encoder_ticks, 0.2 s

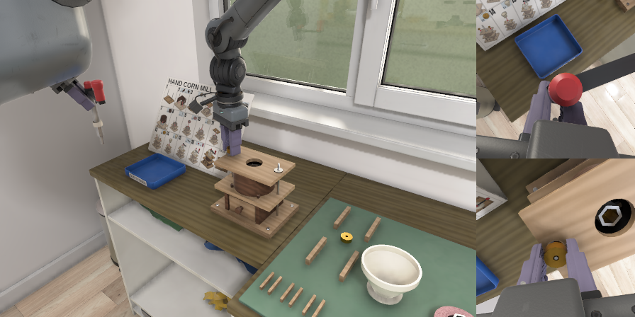R joints 96 29 -130 101 -53 -1 -162, 452 -190 956, 0 0 -100, -63 -78 0, 26. L joints 78 71 -100 115 -41 3 64, 453 239 1044, 23 -52 -82, -91 -42 0, 15. Torso joints 641. Base. Camera -299 -462 1366, 83 28 -49, 30 -95 -3
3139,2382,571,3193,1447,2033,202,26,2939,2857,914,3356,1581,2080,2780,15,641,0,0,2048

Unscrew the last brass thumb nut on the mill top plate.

3144,2383,571,3197,1445,2035,196,41,2938,2858,915,3356,1583,2082,2780,0,641,0,0,2048
